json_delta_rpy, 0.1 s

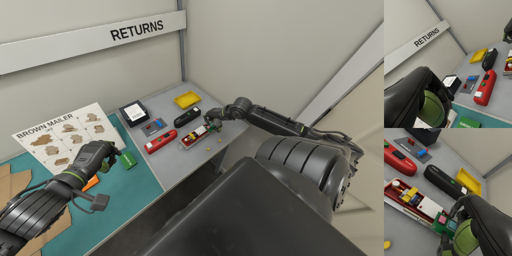R 358 -396 56, 0 2 -100, 100 1 0, 22, tips 17 20 108, 18 70 108, 7 45 62, -11 42 56, -22 42 51. L 406 15 180, 33 -35 -88, -63 61 -48, 0, tips 21 -44 80, 17 -47 124, 6 -44 74, -10 -40 66, -22 -38 60. Base. Head -39 52. Camera 81 -48 594, 49 -39 -78, -62 -78 0

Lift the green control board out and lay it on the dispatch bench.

{"right": {"position": {"x": -12.9, "y": -18.5, "z": -2.8}, "grip": 0.08}, "left": {"position": {"x": -0.7, "y": -0.3, "z": 0.3}}}
